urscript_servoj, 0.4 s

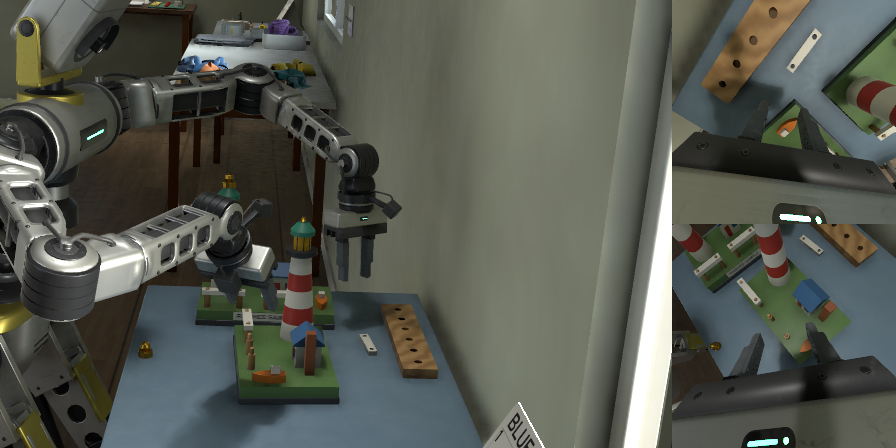R joints 64 52 -74 123 -100 57 -9, 390 -62 159, 16 60 -79, 97 -25 0, 60. L joints 99 42 -117 82 -79 67 -11, 521 245 115, 5 -6 -100, -74 -68 0, 41. Torso joints 392. Base. Camera 680 -1564 728, -10 96 -28, 99 13 6
servoj([1.1228, 0.9064, -1.2847, 2.1424, -1.7444, 0.9971, -0.1598]) # right
rq_move(117) # right
servoj([1.7315, 0.7260, -2.0371, 1.4365, -1.3763, 1.1635, -0.1834]) # left
rq_move(161) # left
set_torso([0.392])
set_base([0.000, 0.000, 0.0000])

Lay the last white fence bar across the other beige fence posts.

servoj([1.1202, 1.1375, -1.2011, 2.2130, -1.7440, 0.9855, -0.0048]) # right
servoj([1.5816, 0.4983, -2.0088, 1.1867, -1.3750, 1.1478, -0.4653]) # left
set_base([0.000, 0.000, 0.0002])
